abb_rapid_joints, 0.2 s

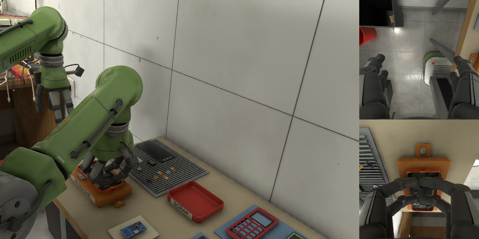R joints -26 -22 62 71 143 131 -19, 423 15 770, 3 21 -98, -100 0 -3, 3, tips 18 -10 130, 18 9 131, -18 10 131, -18 -10 131. L joints 17 -37 91 57 58 -145 131, 421 299 826, 0 0 -100, 0 -100 0, 126, tips 18 74 147, 18 -74 147, -18 -74 147, -18 74 147. Torso joints 616. Base. Camera 103 -520 1205, 65 65 -40, 73 -67 10
T_ROB_R: MoveAbsJ [-25.5,-22.1,62.0,71.1,143.0,130.5,-19.0], vmax, fine, tool0;
T_ROB_R: g_MoveTo 3.0;
T_ROB_R: Set_thumb [18.5,-9.5,130.5];
T_ROB_R: Set_index [18.4,9.4,130.7];
T_ROB_R: Set_middle [-18.4,9.6,130.7];
T_ROB_R: Set_ring [-18.4,-10.2,130.5];
T_ROB_L: MoveAbsJ [16.6,-36.7,91.2,57.1,58.0,-145.3,131.4], vmax, fine, tool0;
T_ROB_L: g_MoveTo 126.1;
T_ROB_L: Set_thumb [18.4,74.0,146.6];
T_ROB_L: Set_index [18.4,-74.1,146.5];
T_ROB_L: Set_middle [-18.4,-74.1,146.5];
T_ROB_L: Set_ring [-18.4,74.1,146.5];
Set_torso [616.2];
Set_base [0.0,0.0,0.0];

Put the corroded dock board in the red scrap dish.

T_ROB_R: MoveAbsJ [-25.5,-22.1,61.8,71.1,143.1,130.4,-18.9], vmax, fine, tool0;
T_ROB_R: g_MoveTo 0.0;
T_ROB_R: Set_thumb [18.5,-7.5,130.4];
T_ROB_R: Set_index [18.4,6.4,130.7];
T_ROB_R: Set_middle [-18.4,6.6,130.7];
T_ROB_R: Set_ring [-18.4,-7.2,130.5];
T_ROB_L: MoveAbsJ [16.6,-36.6,91.2,57.1,58.0,-145.3,131.5], vmax, fine, tool0;
Set_base [0.0,0.1,0.0];
